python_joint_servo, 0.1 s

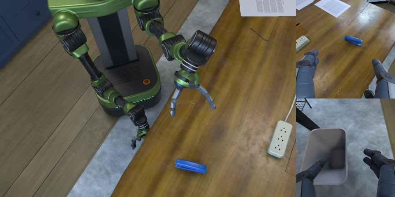R joints -28 17 93 -11 -60 144, 648 -22 317, 47 -36 -81, -61 -79 0, 87, tips 0 -53 145, 12 52 146, -12 52 147. L joints 6 101 42 47 -109 90, 798 205 952, 64 -2 -77, -13 -99 -8, 126, tips 0 75 145, 12 -74 147, -12 -74 147. Torso joints 16. Camera 1230 5 1819, -52 6 -85, 26 96 -10
right.servo_j([-0.495, 0.296, 1.627, -0.186, -1.040, 2.506])
right.gripper.move(0.087)
right.move_thumb(0.000, -0.053, 0.145)
right.move_index(0.012, 0.052, 0.146)
right.move_middle(-0.012, 0.052, 0.147)
left.servo_j([0.112, 1.769, 0.739, 0.826, -1.896, 1.577])
left.gripper.move(0.126)
left.move_thumb(0.000, 0.075, 0.145)
left.move_index(0.012, -0.074, 0.147)
left.move_middle(-0.012, -0.074, 0.147)
torso.move(0.016)

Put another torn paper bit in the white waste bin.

right.servo_j([-0.511, 0.303, 1.670, -0.195, -1.096, 2.513])
right.gripper.move(0.089)
right.move_thumb(0.000, -0.054, 0.145)
right.move_index(0.012, 0.053, 0.146)
right.move_middle(-0.012, 0.053, 0.146)
left.move_thumb(0.000, 0.076, 0.145)
